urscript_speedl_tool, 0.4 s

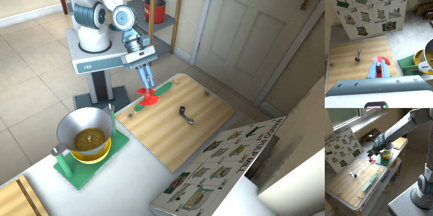R -2 510 537, 38 80 -47, -78 0 -62, 11. Base. Camera 724, 7 76 64, 100 -9 0

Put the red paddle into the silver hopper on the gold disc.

speedl(in_tool([0.064, 0.155, -0.066, 0.03, -0.01, -0.05]), a=5)
rq_move(255)
set_base([0.000, 0.000, 0.000])
